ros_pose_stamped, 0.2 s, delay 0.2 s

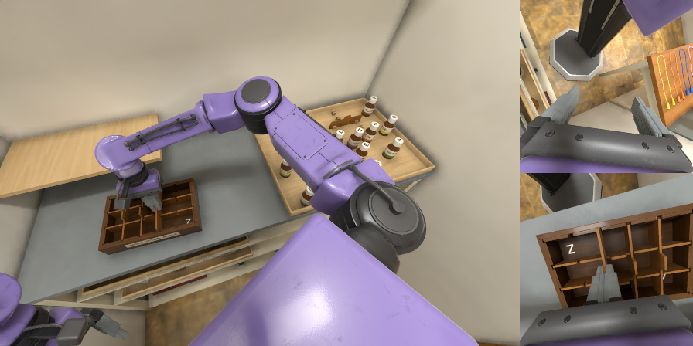R 516 -17 77, -13 7 -99, 48 88 0, 3. L 239 200 165, -50 1 -86, -54 77 32, 94. Base. Head -44 55. Camera 102 -50 641, 41 -40 -82, -69 -72 0
right_pose: {position: {x: 0.5157, y: -0.0174, z: 0.0775}, orientation: {x: -0.247, y: -0.966, z: -0.018, w: 0.069}}
right_gripper: {position: 0.0032}
left_pose: {position: {x: 0.2392, y: 0.2001, z: 0.1653}, orientation: {x: 0.323, y: -0.910, z: -0.090, w: 0.244}}
left_gripper: {position: 0.0940}
base: {forward: 0.0000, left: 0.0000, turn_left: 0.000}
head: {pan: -0.768, tilt: 0.963}

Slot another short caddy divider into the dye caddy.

right_pose: {position: {x: 0.5162, y: -0.0175, z: 0.0558}, orientation: {x: -0.248, y: -0.966, z: -0.019, w: 0.069}}
right_gripper: {position: 0.0000}
left_pose: {position: {x: 0.2392, y: 0.1998, z: 0.1654}, orientation: {x: 0.323, y: -0.910, z: -0.090, w: 0.244}}
